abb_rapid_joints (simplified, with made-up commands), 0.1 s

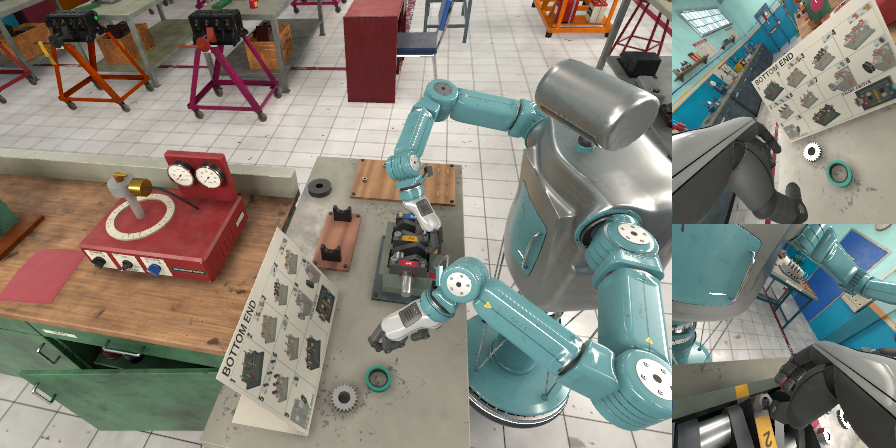R joints 112 14 -105 88 136 -57 -61, 414 51 149, 0 0 -100, -50 87 0, 24, tips 13 29 123, 24 68 125, 6 68 125. L joints 104 74 -81 114 66 -82 58, 508 385 201, 0 0 -100, -95 -31 0, 31, tips 16 -15 108, 16 -79 109, 6 -44 74. Torso joints 286. Base. Camera 561 781 938, 9 -71 -70, -100 -6 -7
T_ROB_R: MoveAbsJ [112.3,13.5,-104.7,87.9,136.4,-57.5,-60.7], v10, fine, tool0;
T_ROB_R: g_MoveTo 23.9;
T_ROB_R: Set_thumb [12.8,29.0,123.0];
T_ROB_R: Set_index [23.8,68.0,124.9];
T_ROB_R: Set_middle [6.1,67.8,124.8];
T_ROB_L: MoveAbsJ [103.6,74.1,-81.5,114.2,65.8,-82.2,58.1], v10, fine, tool0;
T_ROB_L: g_MoveTo 31.3;
T_ROB_L: Set_thumb [16.0,-15.0,107.8];
T_ROB_L: Set_index [15.9,-79.1,108.6];
T_ROB_L: Set_middle [6.2,-43.5,74.2];
Set_torso [285.8];
Set_base [0.0,0.0,0.0];

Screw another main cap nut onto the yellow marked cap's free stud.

T_ROB_R: MoveAbsJ [112.6,16.7,-104.9,91.6,135.6,-57.0,-60.3], v150, fine, tool0;
T_ROB_R: g_MoveTo 30.4;
T_ROB_R: Set_thumb [12.8,22.0,125.0];
T_ROB_L: MoveAbsJ [103.6,74.2,-81.4,114.3,65.8,-82.2,58.1], v20, fine, tool0;
T_ROB_L: g_MoveTo 31.0;
T_ROB_L: Set_thumb [16.0,-14.9,107.9];
T_ROB_L: Set_index [15.6,-78.6,108.8];
Set_base [0.1,-0.1,0.0];
